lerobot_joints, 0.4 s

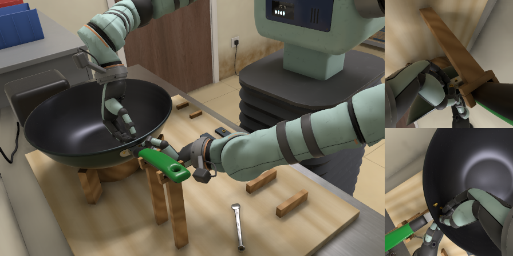R joints 72 37 -56 76 108 -83 152, 580 -25 1020, 1 89 -46, 25 -45 -86, 7, tips 13 30 105, 18 49 105, 3 49 106. L joints 71 43 -91 84 -110 -21 29, 578 -2 1005, 49 -75 44, -8 47 88, 6, tips 14 -26 90, 15 -53 91, 6 -36 62. Torso joints 300. Base. Camera 831 484 1397, -52 -65 -56, -75 66 -7
{"right_j1.pos": 71.9, "right_j2.pos": 37.0, "right_j3.pos": -55.5, "right_j4.pos": 75.8, "right_j5.pos": 108.1, "right_j6.pos": -83.3, "right_j7.pos": 151.9, "right_grip.pos": 8, "right_thumb_x.pos": 12.6, "right_thumb_y.pos": 29.9, "right_thumb_z.pos": 104.8, "right_index_x.pos": 17.9, "right_index_y.pos": 49.4, "right_index_z.pos": 105.2, "right_middle_x.pos": 3.2, "right_middle_y.pos": 49.1, "right_middle_z.pos": 105.8, "left_j1.pos": 71.1, "left_j2.pos": 43.5, "left_j3.pos": -91.3, "left_j4.pos": 84.2, "left_j5.pos": -110.5, "left_j6.pos": -21.3, "left_j7.pos": 28.8, "left_grip.pos": 7, "left_thumb_x.pos": 14.3, "left_thumb_y.pos": -26.3, "left_thumb_z.pos": 90.3, "left_index_x.pos": 14.8, "left_index_y.pos": -52.7, "left_index_z.pos": 91.5, "left_middle_x.pos": 5.7, "left_middle_y.pos": -36.4, "left_middle_z.pos": 61.8, "t1.pos": 300.3, "forward.pos": 0.0, "left.pos": 0.0, "turn_left.pos": 0.0}

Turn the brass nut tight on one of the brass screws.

{"right_j1.pos": 72.0, "right_j2.pos": 36.7, "right_j3.pos": -56.0, "right_j4.pos": 76.2, "right_j5.pos": 107.1, "right_j6.pos": -82.7, "right_j7.pos": 153.9, "right_grip.pos": 0, "right_thumb_x.pos": 12.6, "right_thumb_y.pos": 37.1, "right_thumb_z.pos": 104.3, "right_index_x.pos": 17.9, "right_index_y.pos": 42.0, "right_index_z.pos": 105.3, "right_middle_x.pos": 3.2, "right_middle_y.pos": 41.7, "right_middle_z.pos": 104.8, "left_j1.pos": 71.1, "left_j2.pos": 43.5, "left_j3.pos": -91.3, "left_j4.pos": 84.2, "left_j5.pos": -110.5, "left_j6.pos": -21.3, "left_j7.pos": 28.8, "left_grip.pos": 7, "left_thumb_x.pos": 14.4, "left_thumb_y.pos": -25.8, "left_thumb_z.pos": 90.3, "left_index_x.pos": 14.7, "left_index_y.pos": -52.5, "left_index_z.pos": 91.5, "left_middle_x.pos": 5.7, "left_middle_y.pos": -36.4, "left_middle_z.pos": 62.0, "t1.pos": 300.4, "forward.pos": 0.0, "left.pos": 0.0, "turn_left.pos": 0.0}
